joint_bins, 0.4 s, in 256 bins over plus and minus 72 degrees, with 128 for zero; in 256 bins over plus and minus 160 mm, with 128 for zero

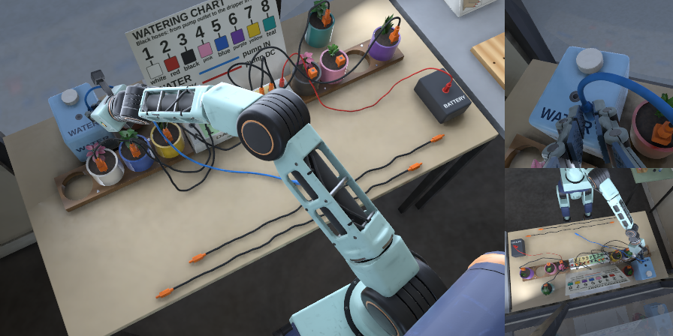R joints -12 61 22 68 -46 11 -155, 768 360 183, 60 37 -71, 53 -85 1, 13. Torso joints 436. Base. Camera 47 268 1200, 36 -18 -92, -45 -89 -1

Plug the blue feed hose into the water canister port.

125 141 136 105 128 139 121 0 128 128 128 128
